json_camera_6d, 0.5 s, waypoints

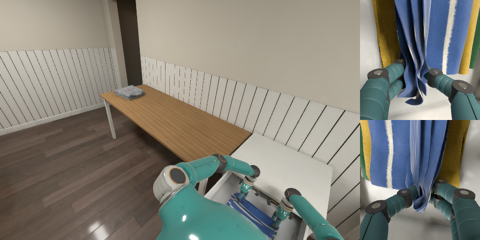R 536 605 860, -22 91 35, 62 -15 77, 1, tips 0 -8 143, 12 10 145, -12 10 146. L 391 522 982, -21 91 35, -71 10 -69, 0, tips 0 8 145, 12 -8 146, -12 -9 145. Base. Camera 1666, 5 -85 -52
{"right": {"position": [0.536, 0.605, 0.860], "rotation": [-0.758, -0.383, 0.528, 0.616, -0.152, 0.773], "gripper": 0.001, "thumb": [0.000, -0.008, 0.143], "index": [0.012, 0.010, 0.145], "middle": [-0.012, 0.010, 0.146]}, "left": {"position": [0.391, 0.522, 0.982], "rotation": [0.667, 0.396, -0.631, -0.714, 0.095, -0.694], "gripper": 0.000, "thumb": [0.000, 0.008, 0.145], "index": [0.012, -0.008, 0.146], "middle": [-0.012, -0.009, 0.145]}, "base": [0.000, 0.000, 0.000]}

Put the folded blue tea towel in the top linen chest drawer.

{"right": {"position": [0.540, 0.605, 0.866], "rotation": [-0.709, -0.390, 0.587, 0.694, -0.238, 0.680], "gripper": 0.020, "thumb": [0.000, -0.020, 0.146], "index": [0.012, 0.019, 0.147], "middle": [-0.012, 0.018, 0.147]}, "left": {"position": [0.394, 0.520, 0.989], "rotation": [0.709, 0.390, -0.587, -0.695, 0.244, -0.677], "gripper": 0.019, "thumb": [0.000, 0.019, 0.146], "index": [0.012, -0.018, 0.147], "middle": [-0.012, -0.018, 0.147]}, "base": [0.000, 0.000, 0.000]}
